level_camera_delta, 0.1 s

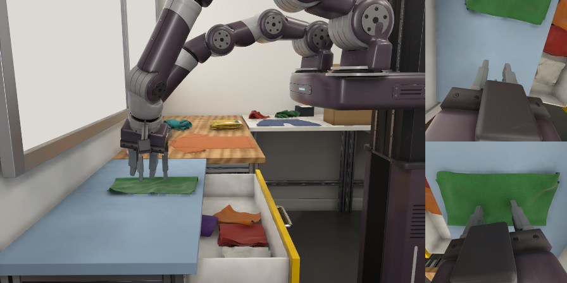R -179 304 1025, 3 99 -14, -99 1 -16, 60. L -165 224 808, -15 91 39, 99 17 0, 34. Base. Camera 1136, 0 19 98, 100 1 0

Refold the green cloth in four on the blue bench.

R516485506499503501494 L518509528491499496500 B500500500
